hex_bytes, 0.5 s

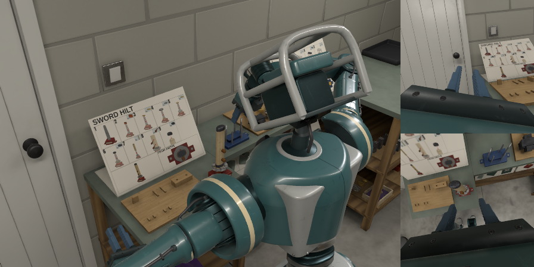R 131 674 1139, -25 92 30, 77 0 64, 52. L -251 828 766, -52 -29 80, 73 34 59, 25. Base. Camera 1791, -1 55 84, 100 1 0

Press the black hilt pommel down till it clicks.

done
